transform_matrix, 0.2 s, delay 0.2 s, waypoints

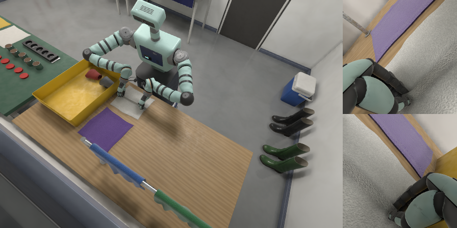R 410 -86 817, 0 0 -100, 100 -4 0, 1, tips 13 35 102, 15 48 104, 4 49 104. L 419 101 817, 0 0 -100, -100 4 0, 0, tips 11 -36 103, 16 -47 105, 3 -47 104. Base. Camera 954 526 1832, -50 -17 -85, -47 88 10
right matrix: 0.038 0.999 -0.001 0.410 0.999 -0.038 0.002 -0.086 0.002 -0.001 -1.000 0.817; gripper: 0.001; thumb: 0.013 0.035 0.102; index: 0.015 0.048 0.104; middle: 0.004 0.049 0.104
left matrix: -0.043 -0.999 0.000 0.419 -0.999 0.043 -0.001 0.101 0.001 0.000 -1.000 0.817; gripper: 0.000; thumb: 0.011 -0.036 0.103; index: 0.016 -0.047 0.105; middle: 0.003 -0.047 0.104
base: 0.000 0.000 0.000

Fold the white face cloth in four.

right matrix: 0.047 0.999 -0.013 0.410 0.999 -0.047 0.003 -0.087 0.002 -0.013 -1.000 0.829; gripper: 0.000; thumb: 0.017 0.058 0.090; index: 0.016 0.031 0.097; middle: 0.004 0.041 0.101
left matrix: -0.042 -0.999 0.000 0.419 -0.999 0.042 0.001 0.102 -0.001 0.000 -1.000 0.828; thumb: 0.017 -0.059 0.090; index: 0.016 -0.030 0.096; middle: 0.004 -0.040 0.101
